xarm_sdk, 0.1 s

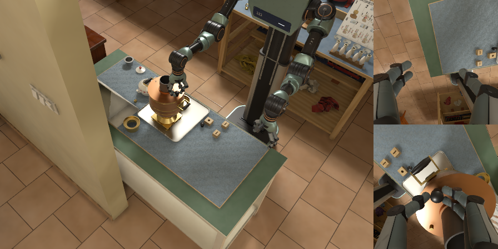R 661 -193 310, 0 0 -100, 82 -57 0, 22, tips 0 -20 145, 12 20 147, -12 19 146. L 661 333 381, 1 1 -100, -27 -96 -1, 92, tips 0 55 145, 12 -55 146, -12 -54 147. Base. Camera 1618 608 1664, -48 -37 -80, -64 77 4
right.set_servo_cartesian([660.7, -193.0, 309.6, 180.0, -0.3, 55.0])
right.set_gripper_position(150)
right.move_thumb(0.0, -19.6, 145.3)
right.move_index(11.5, 19.9, 146.5)
right.move_middle(-11.5, 19.5, 146.4)
left.set_servo_cartesian([660.7, 332.8, 380.8, -179.6, -0.3, -15.6])
left.set_gripper_position(623)
left.move_thumb(0.0, 55.1, 145.3)
left.move_index(11.5, -54.7, 146.1)
left.move_middle(-11.5, -54.2, 146.6)
base.move(0.0, 0.0, 0.0)

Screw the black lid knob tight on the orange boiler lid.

right.set_servo_cartesian([660.2, -194.3, 309.3, 179.6, 0.0, 76.5])
right.set_gripper_position(157)
right.move_thumb(0.0, -20.0, 145.2)
right.move_index(11.5, 21.5, 146.5)
right.move_middle(-11.5, 19.6, 146.2)
left.set_servo_cartesian([660.6, 332.7, 380.9, -179.5, -0.3, -15.6])
left.set_gripper_position(621)
left.move_thumb(0.0, 55.6, 145.3)
left.move_index(11.5, -54.9, 146.3)
left.move_middle(-11.5, -54.7, 146.6)
base.move(0.2, -0.2, 0.0)
